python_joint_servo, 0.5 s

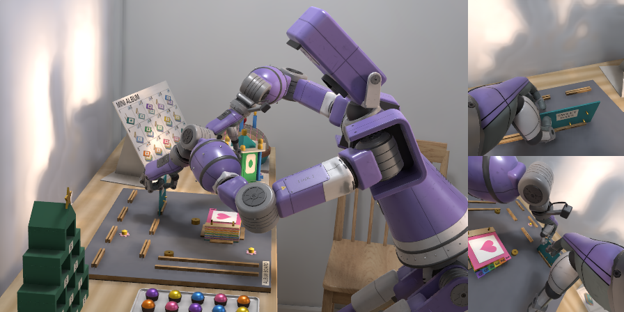R joints 135 54 -88 127 74 -71 52, 480 -104 174, 0 0 -100, 91 42 0, 96, tips 15 -13 123, 24 106 124, 7 106 125, -10 40 66. L joints 96 18 -56 89 40 -78 72, 636 -31 90, 1 -42 -91, -99 -13 6, 8, tips 18 -30 106, 18 -63 108, 7 -44 74, -10 -41 66. Torso joints 328. Base. Camera 365 1854 763, 4 -96 -28, -100 -5 6
right.servo_j([2.354, 0.945, -1.529, 2.224, 1.292, -1.246, 0.914])
right.gripper.move(0.096)
right.move_thumb(0.015, -0.013, 0.123)
right.move_index(0.024, 0.106, 0.124)
right.move_middle(0.007, 0.106, 0.125)
right.move_ring(-0.010, 0.040, 0.066)
left.servo_j([1.676, 0.313, -0.970, 1.554, 0.691, -1.360, 1.254])
left.gripper.move(0.008)
left.move_thumb(0.018, -0.030, 0.106)
left.move_index(0.018, -0.063, 0.108)
left.move_middle(0.007, -0.044, 0.074)
left.move_ring(-0.010, -0.041, 0.066)
torso.move(0.328)
base.move(0.000, 0.000, 0.000)

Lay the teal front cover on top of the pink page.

right.move_ring(-0.010, 0.041, 0.065)
left.servo_j([1.665, 0.314, -0.973, 1.552, 0.683, -1.349, 1.254])
left.gripper.move(0.004)
left.move_thumb(0.018, -0.034, 0.107)
left.move_index(0.018, -0.058, 0.108)
left.move_middle(0.006, -0.044, 0.074)
left.move_ring(-0.010, -0.040, 0.067)
